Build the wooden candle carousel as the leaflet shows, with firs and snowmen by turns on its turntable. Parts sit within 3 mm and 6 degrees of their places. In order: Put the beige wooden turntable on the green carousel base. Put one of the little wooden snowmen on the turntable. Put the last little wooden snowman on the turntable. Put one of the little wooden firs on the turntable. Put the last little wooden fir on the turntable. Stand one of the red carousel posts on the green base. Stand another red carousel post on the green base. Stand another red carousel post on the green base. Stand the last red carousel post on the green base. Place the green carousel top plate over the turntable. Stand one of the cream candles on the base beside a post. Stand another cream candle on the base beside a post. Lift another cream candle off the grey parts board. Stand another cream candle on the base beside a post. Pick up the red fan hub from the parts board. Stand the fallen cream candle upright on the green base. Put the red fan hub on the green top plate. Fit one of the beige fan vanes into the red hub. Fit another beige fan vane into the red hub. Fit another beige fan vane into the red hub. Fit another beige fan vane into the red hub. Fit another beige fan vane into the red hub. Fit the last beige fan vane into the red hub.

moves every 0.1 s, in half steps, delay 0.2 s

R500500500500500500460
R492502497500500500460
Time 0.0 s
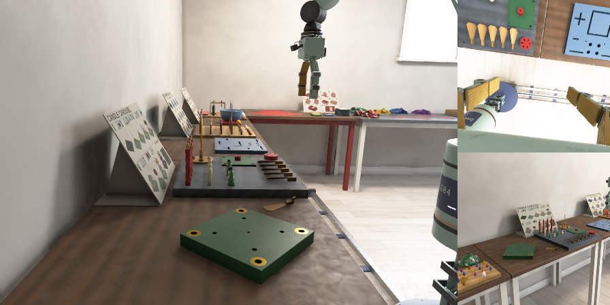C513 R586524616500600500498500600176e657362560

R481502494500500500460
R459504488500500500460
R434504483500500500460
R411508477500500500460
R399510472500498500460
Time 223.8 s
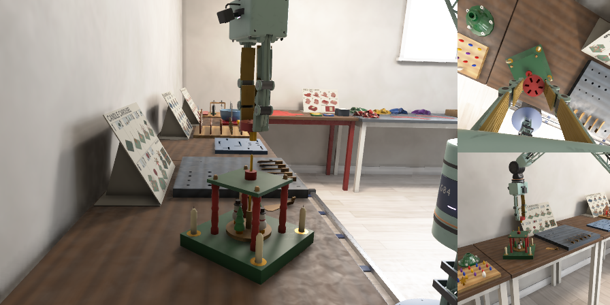C513 R514525431501600502466499594059e611390471

R500512498
R500506502
hold
hold
hold
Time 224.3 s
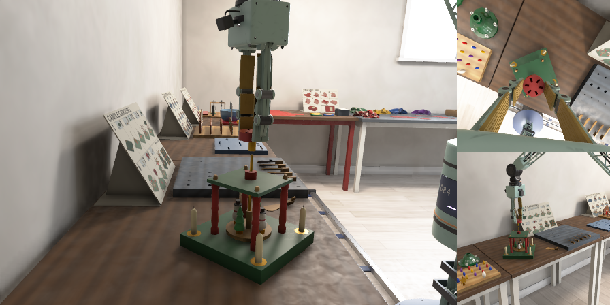C513 R514529428500600500465500594059e610391470

R500502502
R501506506
R499508506
R500510504
R500510502
R500510500
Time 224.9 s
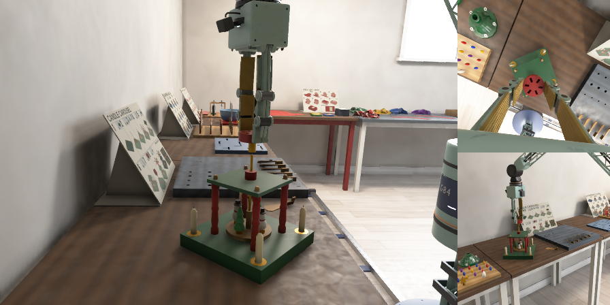C513 R513530429500600500465500594059e610391470

R500510500
R500512500
R500512500
R500510500
R500510500
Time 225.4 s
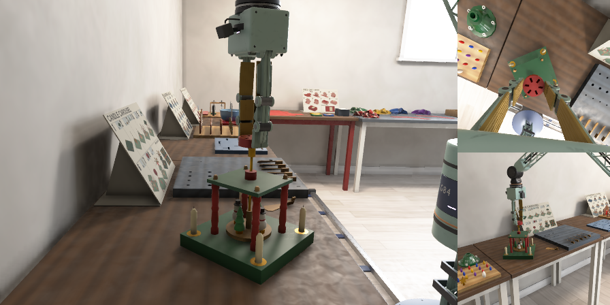C513 R514533429500600500465500594059e609392470

R500510500
R500510500
R500508500
R500508500
R500510498
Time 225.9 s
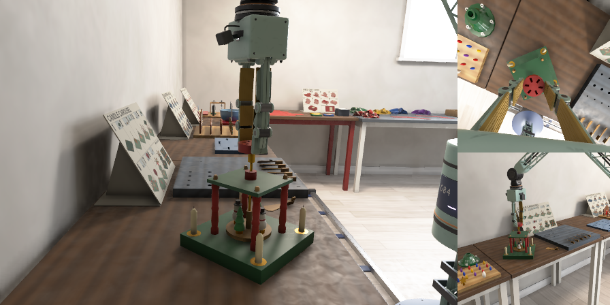C513 R514536429500600500465500594059e608393470

R500510500
hold
R500500500
hold
hold
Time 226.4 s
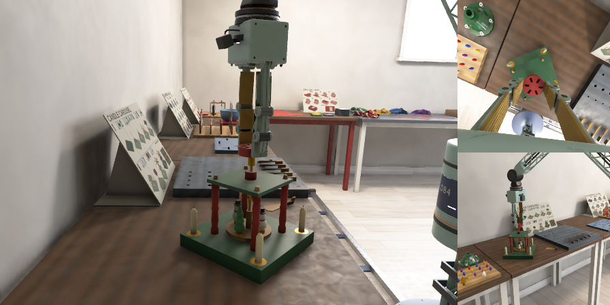C513 R513537429500600500465500594059e607393469

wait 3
R500500500500500500540
R500500500500500500540
R500500500498500500540
R500500500498500500540
R500500500500500500536
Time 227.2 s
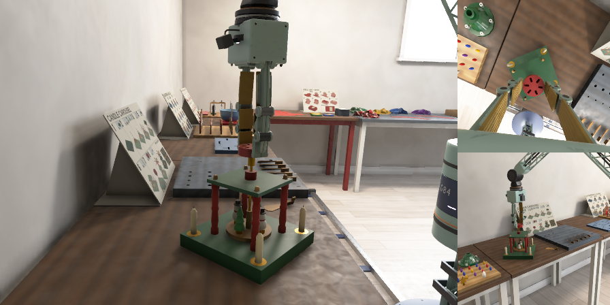C513 R514537429500600500465500594078e607393469

hold
hold
hold
R500496500
R500484500
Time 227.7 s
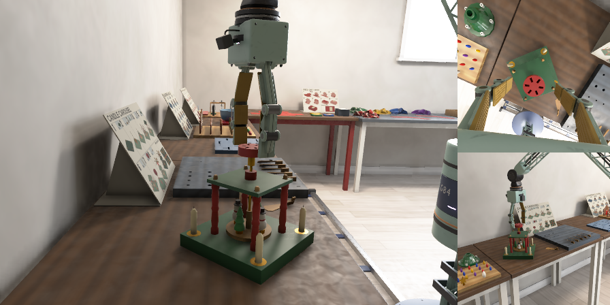C513 R514537429500600500465500594121e607393469

R502470502500502500500
R507458505500504500500
R519462510500508500500
R538480522500516500500
R558504534502524500500
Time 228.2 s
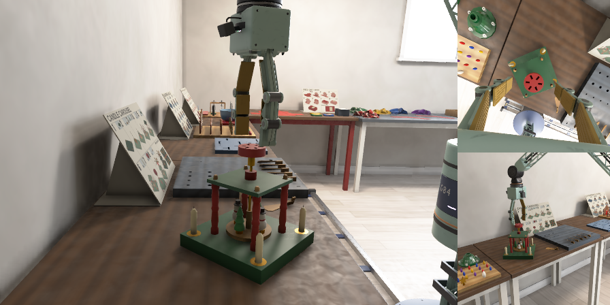C513 R515530430500600499468500595121e611389471

R574526551502536500500
R581540562502548498500
R578550574502556498500
R565558582502560498500
R550562591504564496500
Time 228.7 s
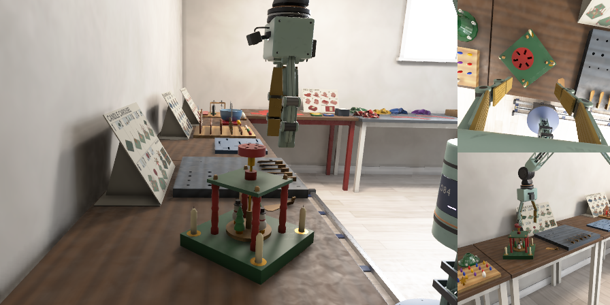C513 R534537444499600500505500600121e621379478

R534564597504566496500
R518568599504566496500
R506570600504564496500
R496574595504560498500
R491576585504552498500
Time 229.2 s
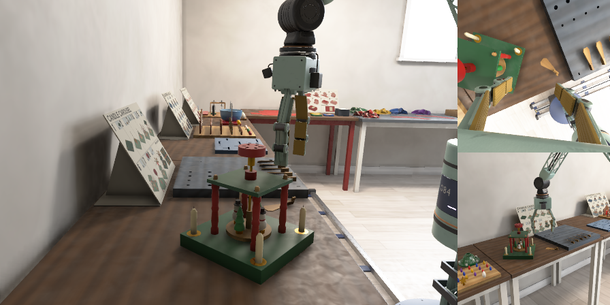C513 R542555470501600501562499579121e615381489

R491576567504542500500
R491574549504532500500
R495564527504522500500
R497550512502514502500
R500534504
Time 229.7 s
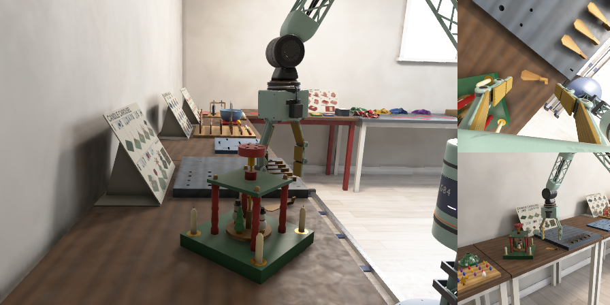C513 R540574486504600501586496551121e601392496

R502518502
R500506498
hold
R500500500
hold
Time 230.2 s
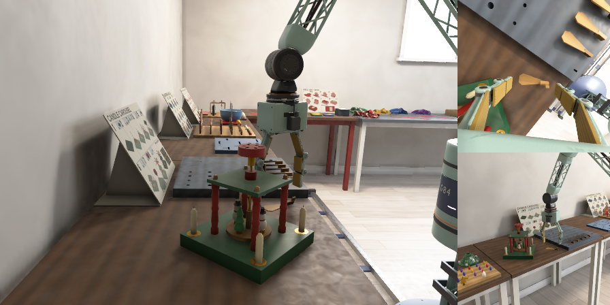C513 R540579486503600502587497548121e599394495

R500504500
R500510500
R502520500
R502534500
R502542500500498500500
R502542502
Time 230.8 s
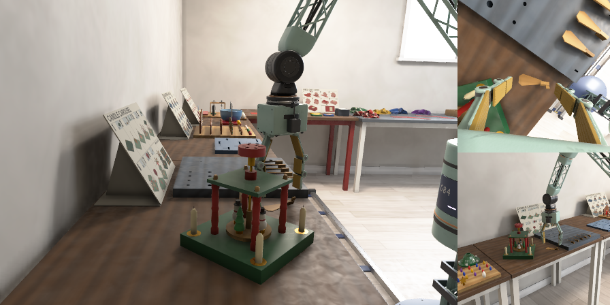C513 R540581486503600502587496548121e597396495

R502532502
R500522500
R500512500
R500504500
hold
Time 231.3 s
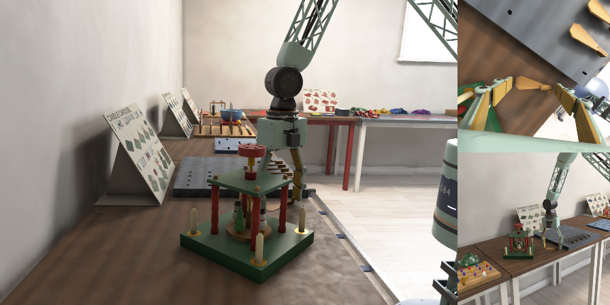C513 R541591486503600502587496549121e592402494

hold
R500500500500500502476
R498500500
hold
hold
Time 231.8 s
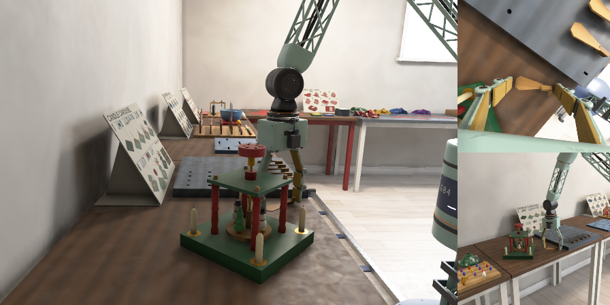C513 R541591486502600502587497549120e592402494

hold
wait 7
R500496498
R500484498
R498468504500498500500
R495448513500492500500
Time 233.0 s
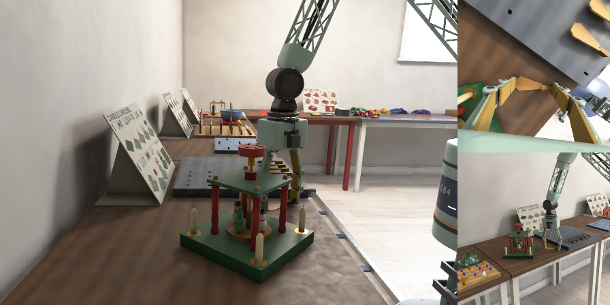C513 R540591486502600502587497549102e593401494

R489438529500486498500
R481440554500480498500
R472452579500474498500
R465466594500470498500
R464478600502466498500
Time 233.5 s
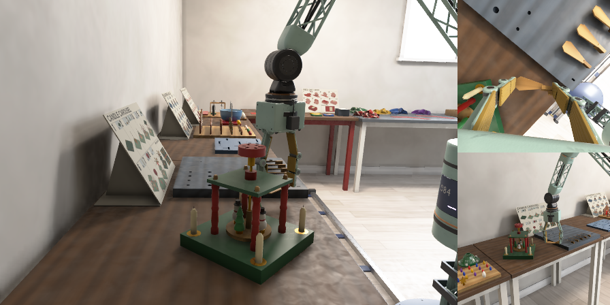C513 R537577495502600502580498560102e599393503

R464488600502464500500
R464492596502464502500
R465494594504462502500
R465496592504462502500
R467500592504464502500
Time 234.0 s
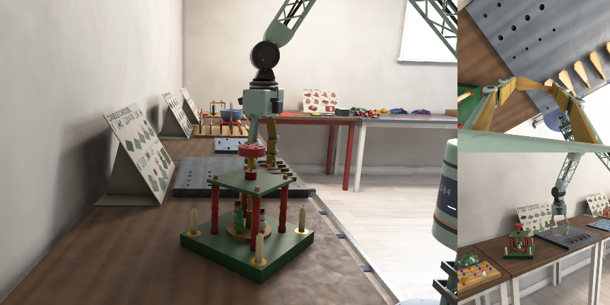C513 R528572521503600501556498583102e597394520

R467502594504464502500
R465502594504462502500
R464504598502464502500
R462506600502466502500
R464512602502468502500
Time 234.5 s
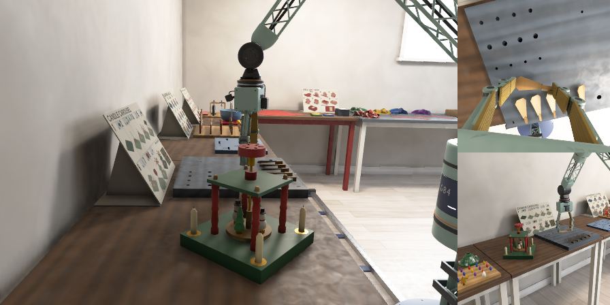C513 R520571543502600502527497596102e595398531

R465516594504472504500
R470524581504476504500
R478532559504484504500
R486534536504490502500
R493530515
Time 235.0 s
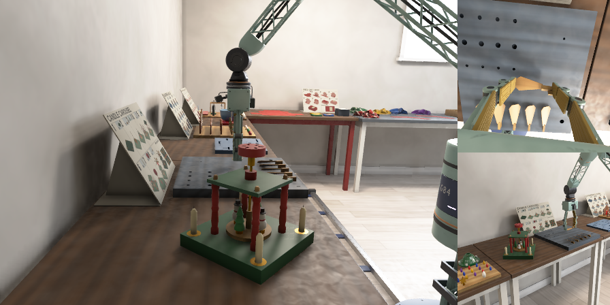C513 R510575570501600502497498600102e589408548

R498520502
R502510498
R502502498500500502500
hold
hold
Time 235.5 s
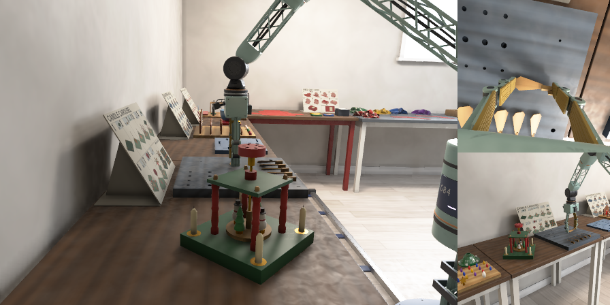C513 R509581573500600504495496600102e587411549

R500502498
R498506500
R498510500
R500510500500500498500
R500510500
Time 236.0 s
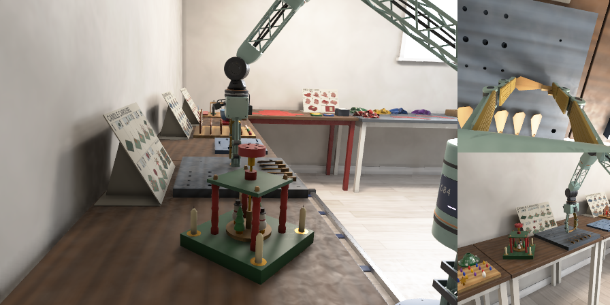C513 R509582573500600504495496600102e587412549

R500510500502502500500
R500508500502502500500
R500504498
R500500500
hold
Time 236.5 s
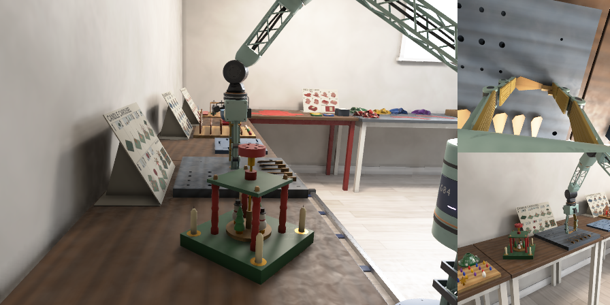C513 R509584573501600504496496600102e586413549

R500500500
hold
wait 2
R500500500500500500510
hold
hold
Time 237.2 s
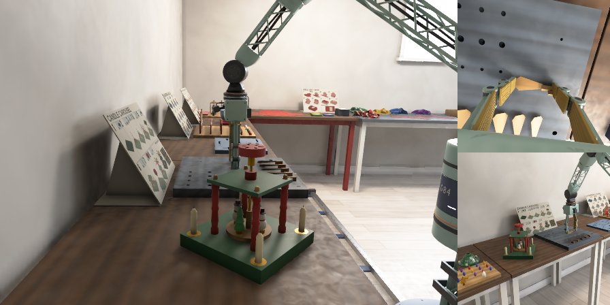C513 R509584573501600504495496600102e586413549

hold
R500496500
R500486498
R500472498500500498500
R500460498500504496500
